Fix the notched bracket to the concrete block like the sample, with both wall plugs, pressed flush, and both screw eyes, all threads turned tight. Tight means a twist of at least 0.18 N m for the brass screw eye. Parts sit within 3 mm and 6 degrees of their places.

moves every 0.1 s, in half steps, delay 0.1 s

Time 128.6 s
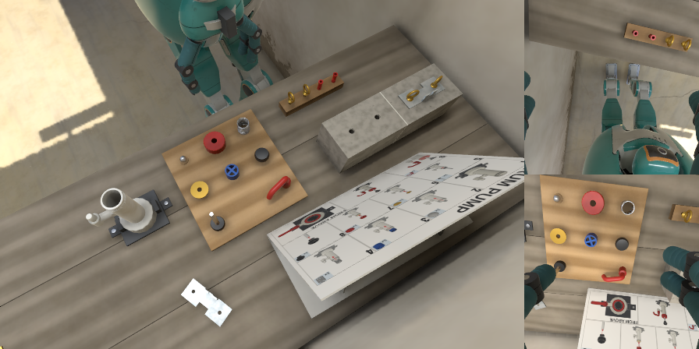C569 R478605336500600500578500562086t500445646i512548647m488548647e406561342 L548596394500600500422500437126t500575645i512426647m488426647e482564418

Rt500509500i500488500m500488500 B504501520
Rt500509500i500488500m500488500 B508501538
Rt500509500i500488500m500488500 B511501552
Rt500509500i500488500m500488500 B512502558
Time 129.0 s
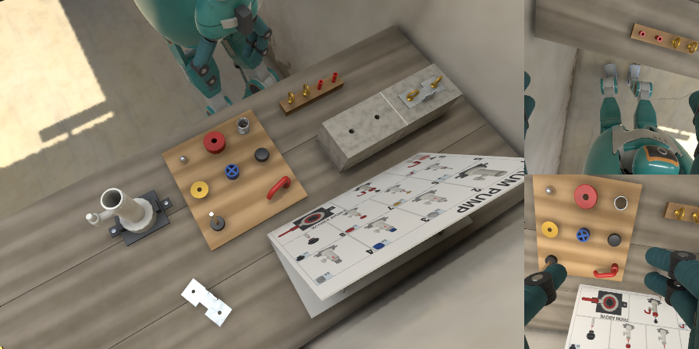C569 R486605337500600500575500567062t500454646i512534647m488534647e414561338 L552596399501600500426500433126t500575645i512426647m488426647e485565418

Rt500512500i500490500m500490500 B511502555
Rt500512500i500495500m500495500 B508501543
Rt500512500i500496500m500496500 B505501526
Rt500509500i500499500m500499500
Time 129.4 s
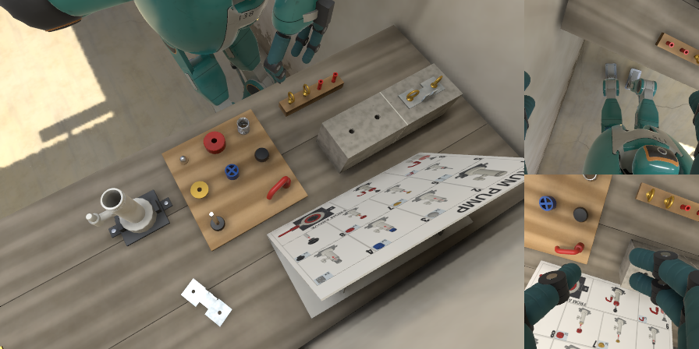C569 R510606340500600500562500578036t500469646i512522647m488522647e439561329 L565596412500600500438500421126t500575645i512426647m488426647e496564420

Rt500508498i500492498m500492498
Rt500502500i500499500m500499500
Rt500508498i500495499m500495499
Rt500518494i500488496m500488496
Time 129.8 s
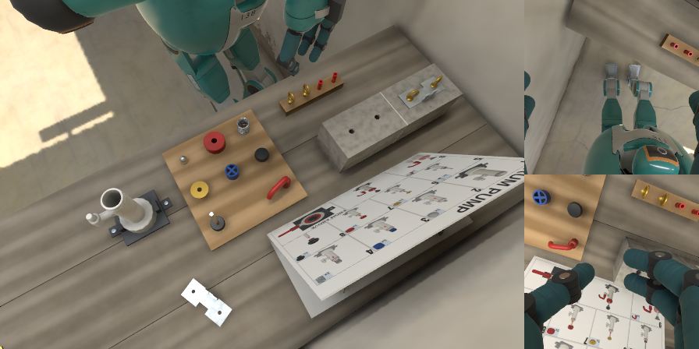C569 R510605340500600500562500579023t500477645i512517646m488517646e439561329 L565596412500600500439500421126t500575645i512426647m488426647e496564420

Rt500501501i500503501m500503501
hold
hold
R508514516500488500500t500496501
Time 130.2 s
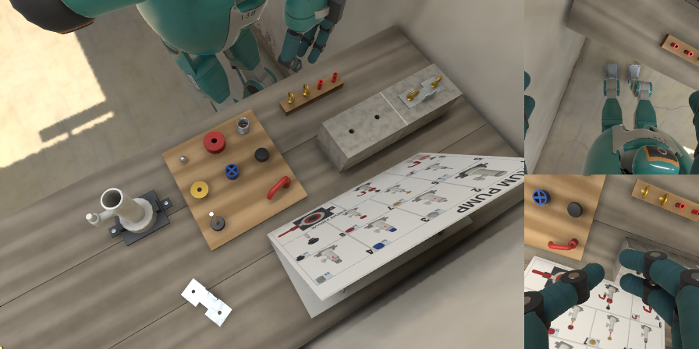C569 R511606340500600500562500579017t500483645i512517646m488517646e439561329 L565596412500600500439500421126t500575645i512426647m488426647e496565420

R520528536500474500500i500501500m500501500
R531540554500456500500
R537546563500442500500
R537548565500434500500e552502503
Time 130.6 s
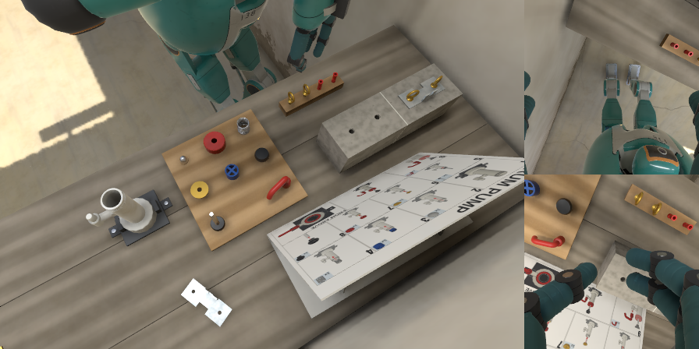C569 R514611347500600500546500589024t500479646i512520647m488520647e444562329 L565596412500600500439500421126t500575645i512426647m488426647e496565420

R534548561500432500500e551502505
R534550559500430500500e553506505
R534552559502430499500e557510506
R532558560501432498500
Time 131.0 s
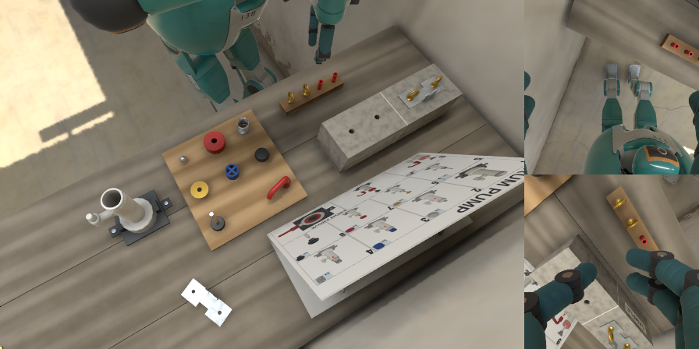C569 R522621360499600499497500600024t500479646i512520647m488520647e456563330 L565596412500600500439500421126t500575645i512426647m488426647e496565420

R529564555501438498500
R520562536500456500500
R511552520500474500500
R504530507500488500500
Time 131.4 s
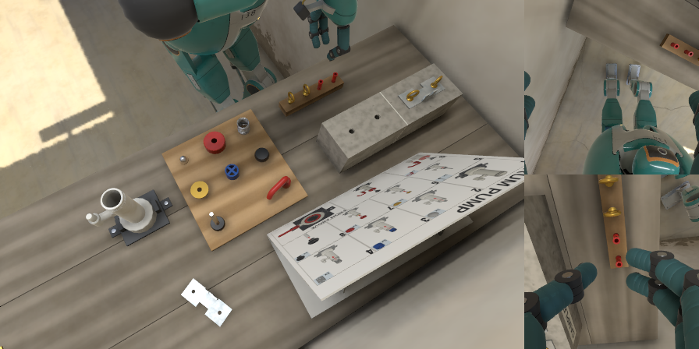C569 R528634371500600500455500589024t500479646i512520647m488520647e468567330 L565596412500600500439500421126t500575645i512426647m488426647e496564420

R501510502
hold
hold
R500526500
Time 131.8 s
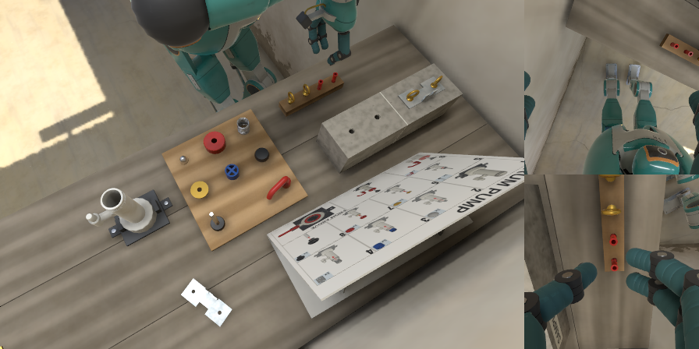C569 R529638372500600500450500587024t500479646i512520647m488520647e470569330 L565596412500600500439500421126t500575645i512426647m488426647e496564420

R500554500502500499500e509520494
R501580502e517528494
R501590504e523538492
R501586504499500498500e523536494
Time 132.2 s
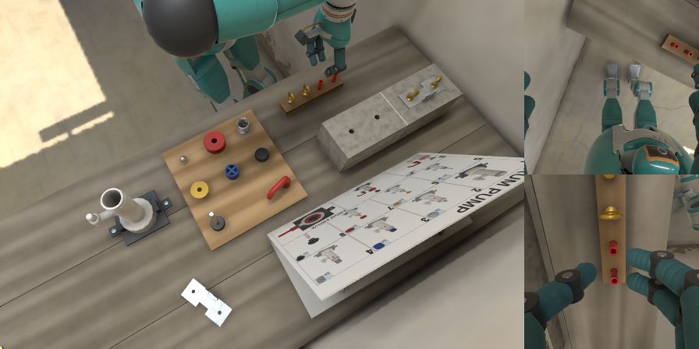C569 R529651372500600500450499587024t500479646i512520647m488520647e472573329 L565596412500600500439500421126t500575645i512426647m488426647e496565420

R501570502
R499550502
R501534502
R500518500
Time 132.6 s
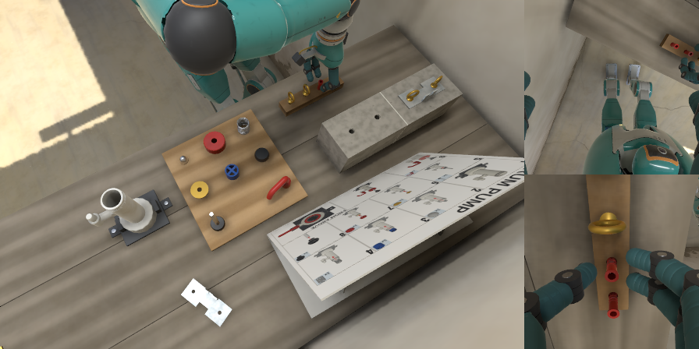C569 R529664373500600500450500587024t500479646i512520647m488520647e476580328 L565596412500600500439500421126t500575645i512426647m488426647e496565420

hold
hold
hold
Rt500510500m500490500
hold
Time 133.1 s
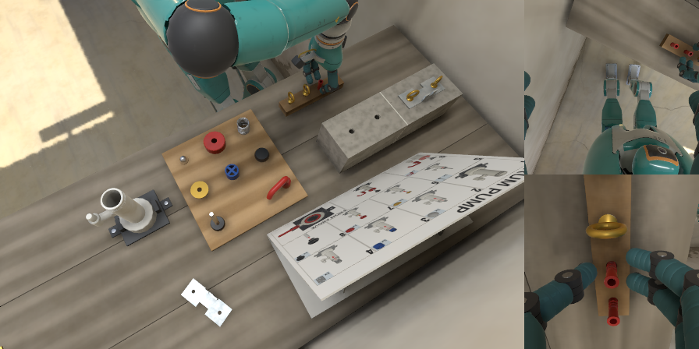C569 R529666373500600500450500587024t500479646i512520647m488520647e477581328 L565596412500600500439500421126t500575645i512426647m488426647e496565420

hold
hold
hold
Rt500501500m500498500
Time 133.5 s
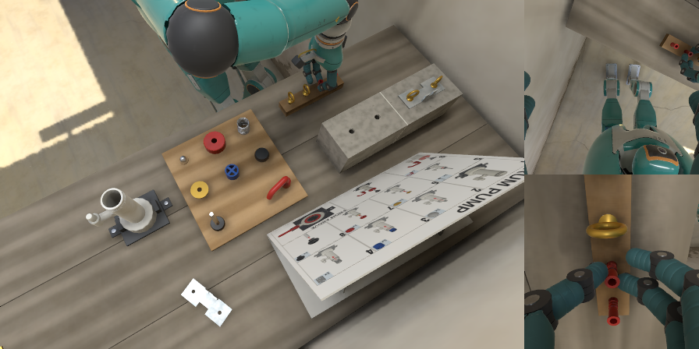C569 R529666373500600500450500587010t500488646i512520647m488511647e477581328 L565596412500600500439500421126t500575645i512426647m488426647e496565420

Rt500502500
Rt500503499m500497499
Rm500496498
hold
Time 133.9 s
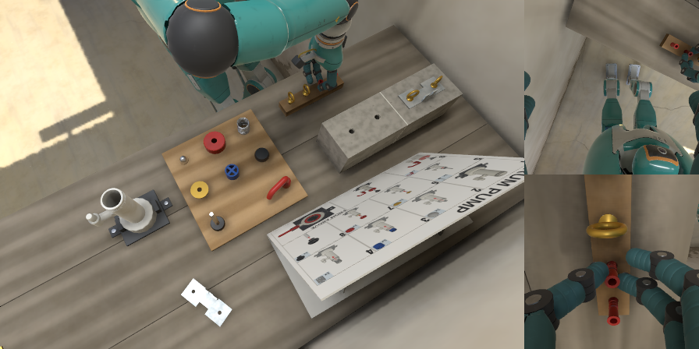C569 R529666373500600500450500587009t500489646i512520647m488510647e477581328 L565596412500600500439500421126t500575645i512426647m488426647e496565420

Rm500496498
Rm500496498
R500498500t500502498
R500488500
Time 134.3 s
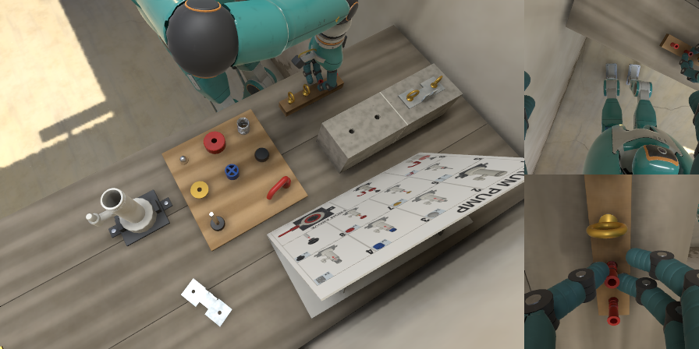C569 R529666373500600500450500587008t500489646i512520647m488509646e477581328 L565596412500600500439500421126t500575645i512426647m488426647e496565420

R500478500
R500470500
R500464500
R501442498
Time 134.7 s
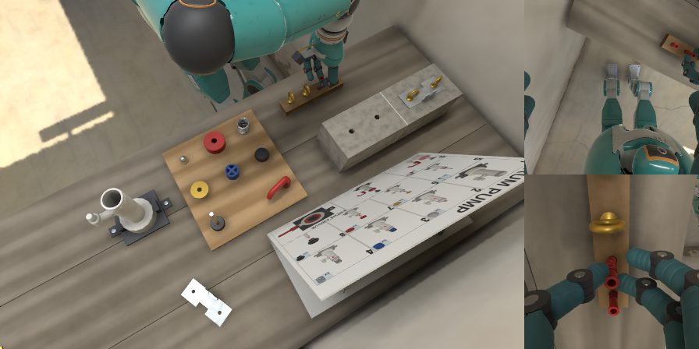C569 R529662373501600500450500587008t500489645i512520647m488509646e475579328 L565596412500600500439500421126t500575645i512426647m488426647e496565420

R502418493e477462506
R506404482e473456509
R509402471e470462506
R518412450e474474503
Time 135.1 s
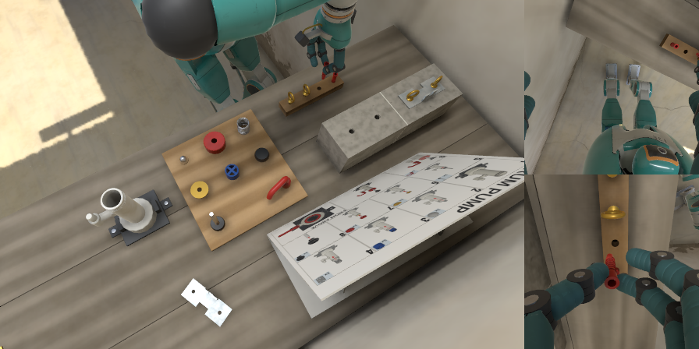C569 R530646371501600500450500587008t500489645i512520647m488509646e471572329 L565596412500600500439500421126t500575645i512426647m488426647e496565420

R525430429
R531460411
R533490403
R534516400
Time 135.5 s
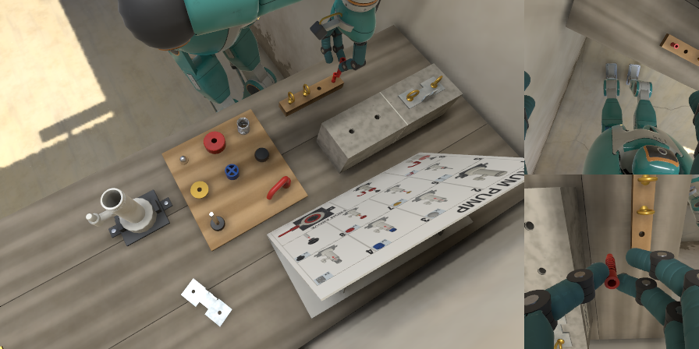C569 R535631357501600501450500587008t500489645i512520647m488509646e466569329 L565596412500600500439500421126t500575645i512426647m488426647e496564420

R534530407e515524494
R529534420e514518496
R522528441
R512514468
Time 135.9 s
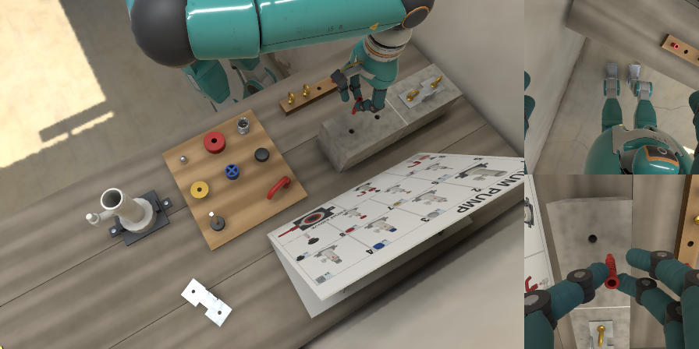C569 R541636337500600501450499587008t500489645i512520647m488509646e468575327 L565596412500600500439500421126t500575645i512426647m488426647e496565420

hold
R500500500
hold
R498502501
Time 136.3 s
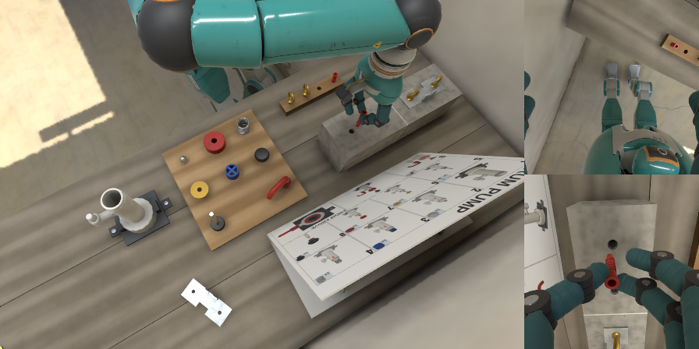C569 R543638333500600500450500587008t500489645i512520647m488509646e469576327 L565596412500600500439500421126t500575645i512426647m488426647e496564420

R493514498504498499500
R489526497510498499500
R491530498
R498530499
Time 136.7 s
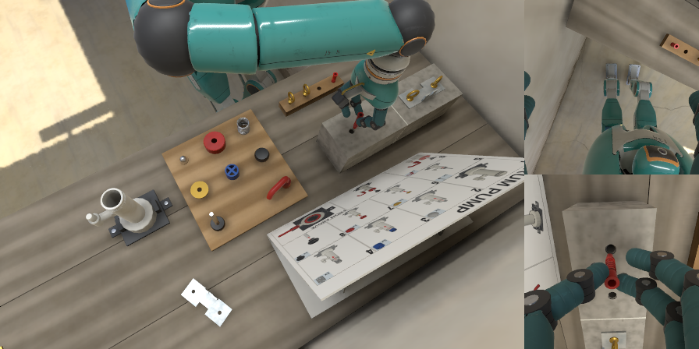C569 R541641333501600504449497586008t500489645i512520647m488509646e468578325 L565596412500600500439500421126t500575645i512426647m488426647e496564420

R500530500
R500530500
R500530500
R500528500
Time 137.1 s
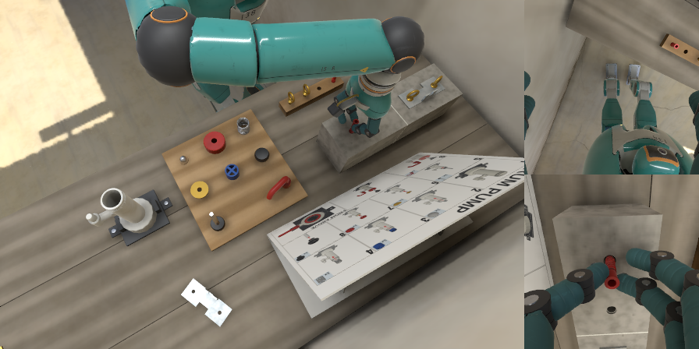C569 R541647333500600505449496586008t500489645i512520647m488509646e468581324 L565596412500600500439500421126t500575645i512426647m488426647e496564420

R500518500
hold
hold
hold
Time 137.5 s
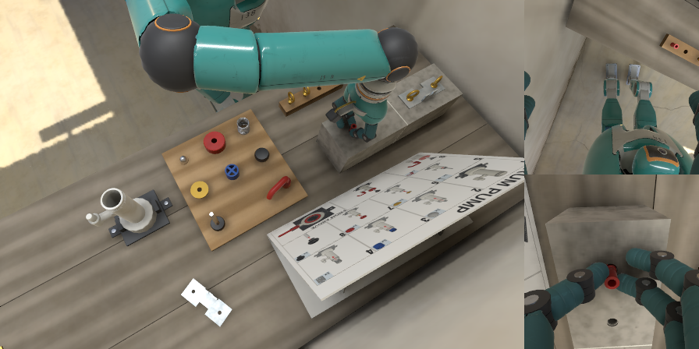C569 R541651333501600505449496586008t500489645i512520647m488509646e468583324 L565596412500600500439500421126t500575645i512426647m488426647e496564420

Rt500500501m500500501
Rt500499500m500499500
Rt500499500i500502500m500501500
R500498500t500497499i500503500m500502499
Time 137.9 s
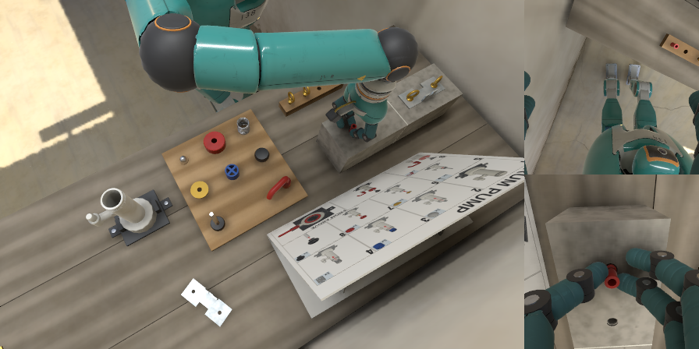C569 R541651333501600505449496586010t500488645i512520647m488510647e468583324 L565596412500600500439500421126t500575645i512426647m488426647e496564420

Rt500496500i500505500m500504500
R500494500t500493500m500509500
R499478502502500501500i500501500
R498464509505500505500t500495500i500497500e504482507
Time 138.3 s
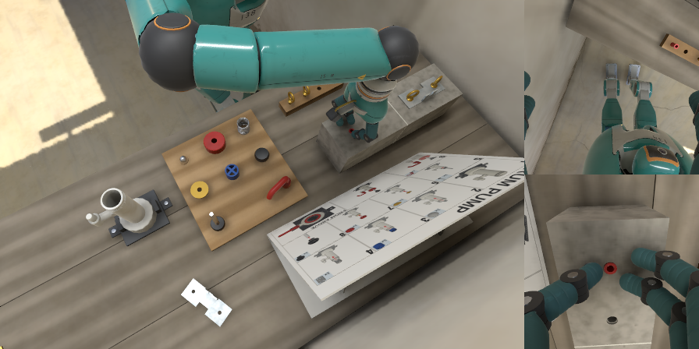C569 R541650333500600505449496586020t500483645i512524647m488516646e468583324 L565596412500600500439500421126t500575645i512426647m488426647e496564420

R497472519514500513500i500496500m500503500e519488511
R495492528519500518500
R495516522516500512500i500498500
R496538509508500506500
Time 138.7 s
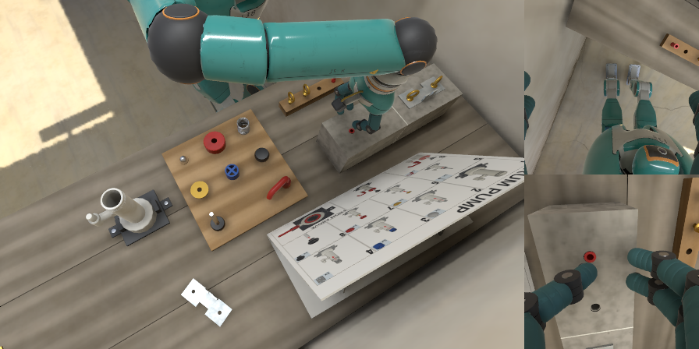C569 R540645337492599515450483585024t500479645i512521647m488520646e471581325 L565596412500600500439500421126t500575645i512426647m488426647e496564420

R498540501t500500501
R499532498
R500526500t500499501
R499532502
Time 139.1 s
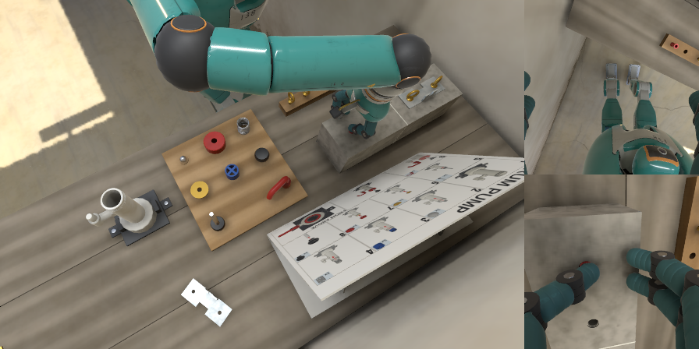C569 R540651337491598516451482585021t500482644i512520647m488520646e472584325 L565596412500600500439500421126t500575645i512426647m488426647e496564420

R497532505t500496502
R495532505t500493503
R496528507t500492504
R496524507t500491505
R496504507t500490506
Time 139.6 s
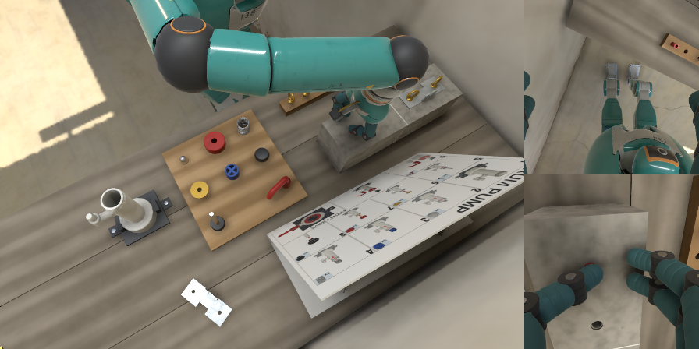C569 R540652337492599515451483585019t500484642i512520647m488520646e472585325 L565596412500600500439500421126t500575645i512426647m488426647e496565420

R496482507t500489506e501488504
R497460503t500490504e500478506
R500446500t500495501e498476507
R500462500t500503498
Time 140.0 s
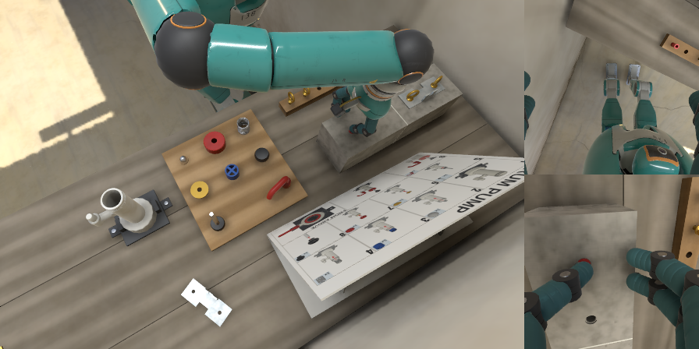C569 R540648338490598516451481585029t500474648i512520647m488520646e472583325 L565596412500600500439500421126t500575645i512426647m488426647e496565420

R498488501t500506498
Rt500505498
hold
R501502504
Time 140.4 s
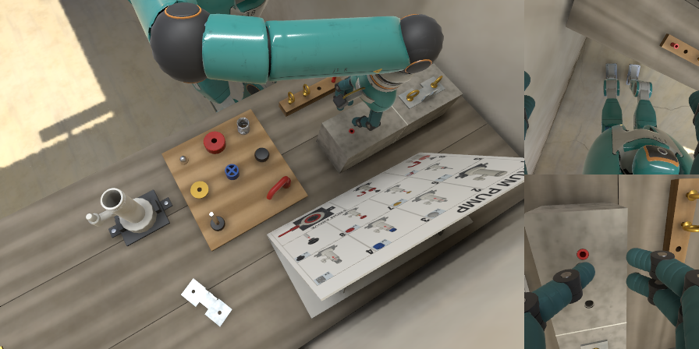C569 R540643338490598517451481585025t500478646i512520647m488520646e472581326 L565596412500600500439500421126t500575645i512426647m488426647e496564420

R498506525498500499500
R498510550495500497500
R497510575493500496500
R495512594490500494500e509482510
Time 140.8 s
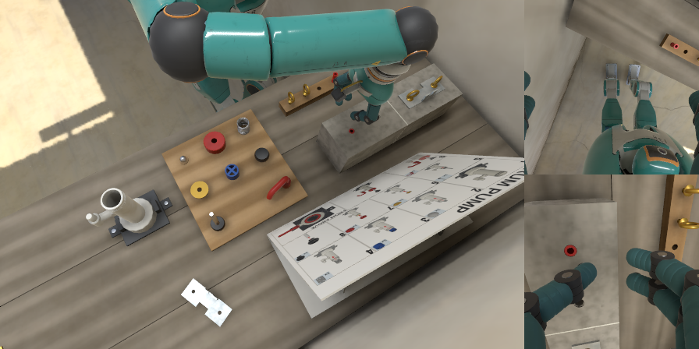C569 R540644343491598515451483585024t500479645i512520647m488520646e471580326 L565596412500600500439500421126t500575645i512426647m488426647e496564420

R496516602488500493500e519476518
R496520602488500493500e528478522
R495528600488500493500e538484525
R495540592490500492500e544494526
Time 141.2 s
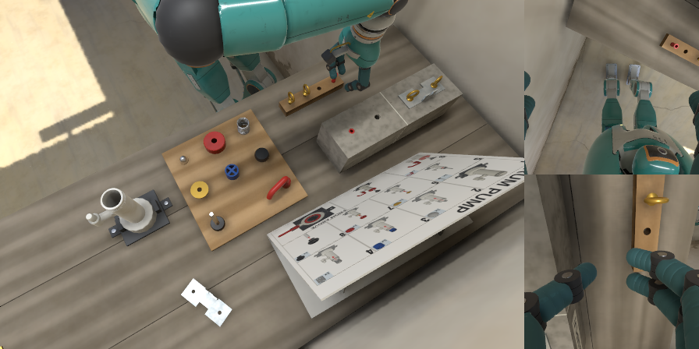C569 R539648366497600505450494586024t500479645i512520647m488520646e478575331 L565596412500600500439500421126t500575645i512426647m488426647e496564420

R496544565493500496500e538504521
R496546534495500497500e526510512
R499530513
hold
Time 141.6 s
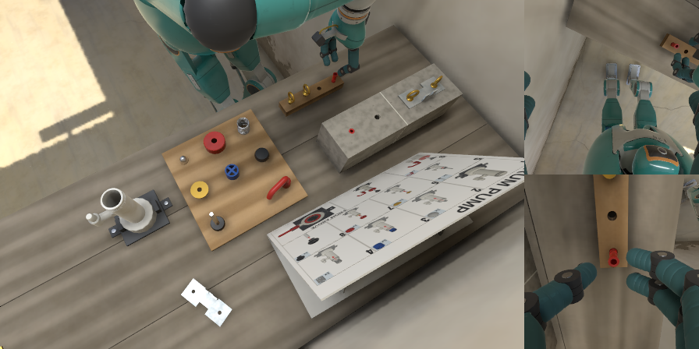C569 R538657378500600499450501586024t500479645i512520647m488520646e484576334 L565596412500600500439500421126t500575645i512426647m488426647e496565420

R500502500
hold
R500504500
R502522499
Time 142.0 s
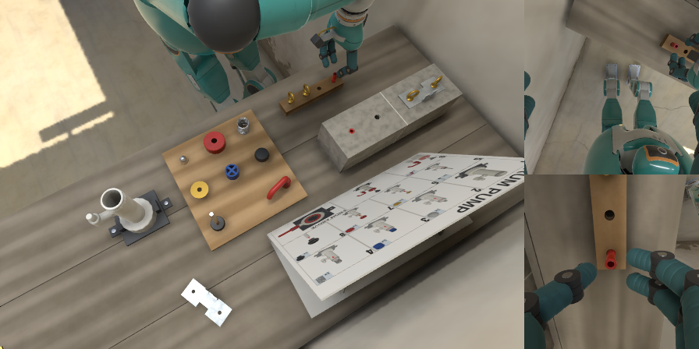C569 R538657378500600499450501586024t500479645i512520647m488520646e484576334 L565596412500600500439500421126t500575645i512426647m488426647e496565420

R502540499502500501500
R502540499
R500532500
R500518500
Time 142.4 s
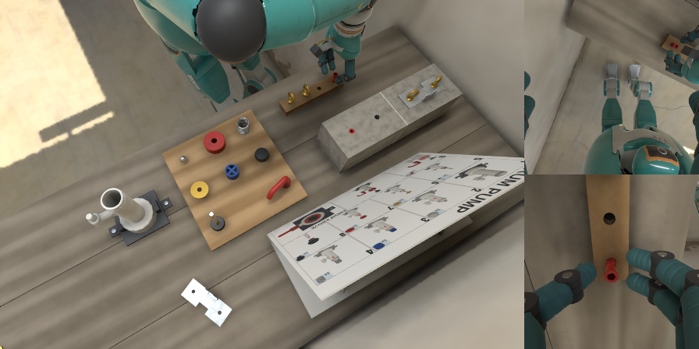C569 R539665378500600501450499586024t500479645i512520647m488520646e485580334 L565596412500600500439500421126t500575645i512426647m488426647e496565420

hold
hold
Rt500510500m500491500
Rm500490500
hold
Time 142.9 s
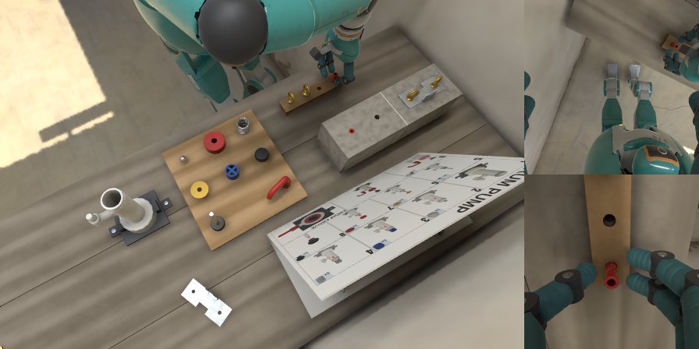C569 R539666378500600501450499586022t500481646i512520647m488518647e486582333 L565596412500600500439500421126t500575645i512426647m488426647e496565420

hold
hold
Rt500501500
Rt500502500m500498500
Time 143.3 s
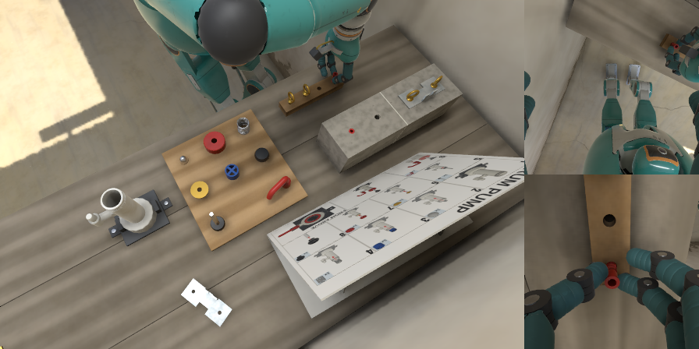C569 R539666378500600500450499586010t500488646i512520647m488511647e486582333 L565596412500600500439500421126t500575645i512426647m488426647e496565420

Rm500497500
Rt500503500m500496500
Rt500503499m500496499
Rm500495499
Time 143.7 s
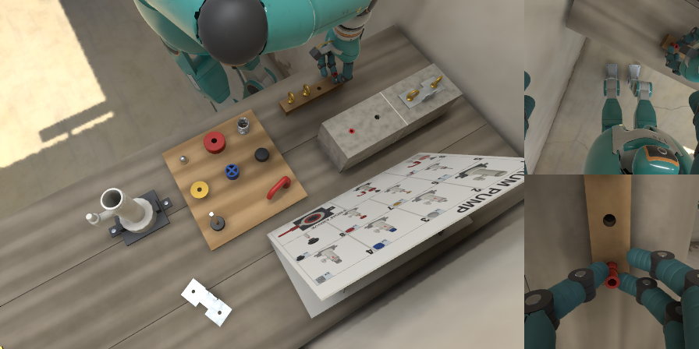C569 R539666378500600500450500586009t500489646i512520647m488510647e486582333 L565596412500600500439500421126t500575645i512426647m488426647e496565420

Rt500502498m500496498
R500498500m500496497
R500490500t500501498m500496496
R500478500
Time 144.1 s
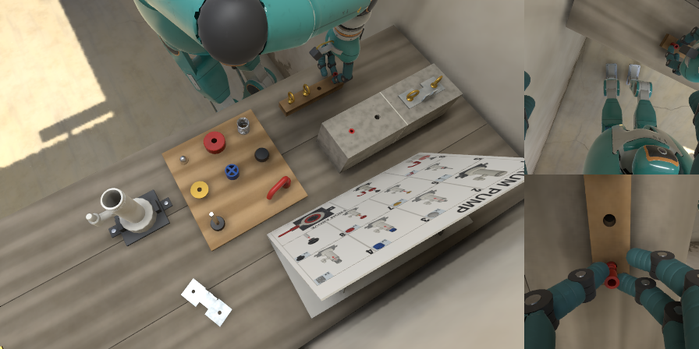C569 R539666378500600501450499586008t500489645i512520647m488509647e486582333 L565596412500600500439500421126t500575645i512426647m488426647e496565420

R500470500
R500464500
R501444498e487466505
R505420495
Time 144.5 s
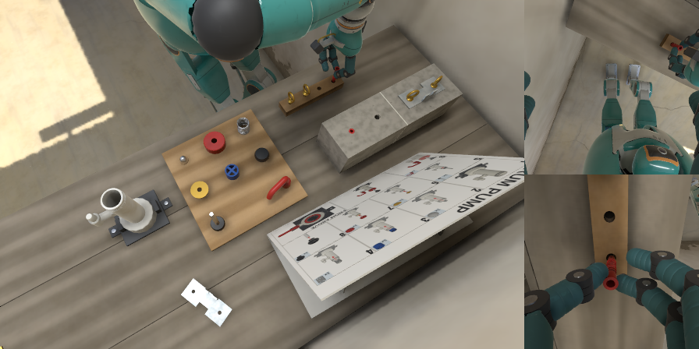C569 R539660378500600501450499587009t500489645i512520647m488509645e484579333 L565596412500600500439500421126t500575645i512426647m488426647e496565420

R509404485
R514402474
R523412455e483472505
R533428438e491482504
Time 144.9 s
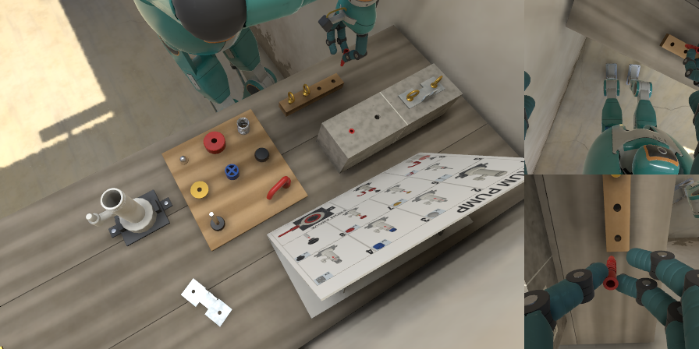C569 R540641375500600501450500586009t500489644i512520647m488509645e480571334 L565596412500600500439500421126t500575645i512426647m488426647e496565420

R542460421e500500500
R547490411e512514499
R549514409
R548528413
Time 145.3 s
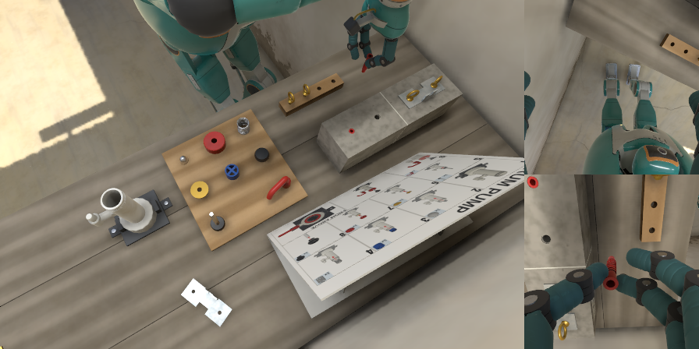C569 R549631359500600501450499586009t500489644i512520647m488509645e479570334 L565596412500600500439500421126t500575645i512426647m488426647e496565420

R539536426
R529530445
R515518471
R504506493
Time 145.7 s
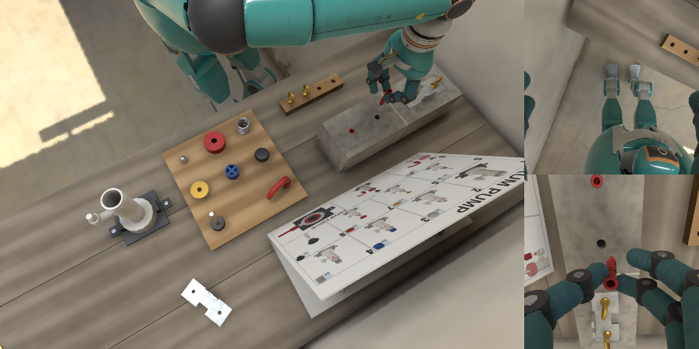C569 R557638342499600501450499586009t500489644i512520647m488509645e484578334 L565596412500600500439500421126t500575645i512426647m488426647e496564420

hold
hold
R497512497496500499500
R492526494492500500500
